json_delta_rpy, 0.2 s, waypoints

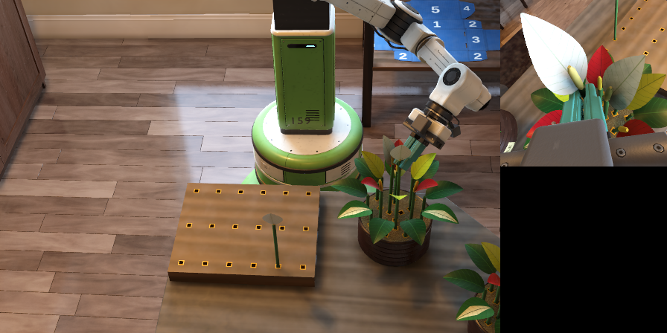R 672 279 1055, 55 -56 -62, -72 -70 -1, 7. Base. Camera 1972 163 2351, -70 -13 -71, -10 99 -8

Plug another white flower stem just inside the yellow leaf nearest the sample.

{"arm": {"position": {"x": 1.1, "y": -0.2, "z": -4.4}, "rotation": {"roll": -0.5, "pitch": 0.2, "yaw": 0.0}, "grip": 0.00}}
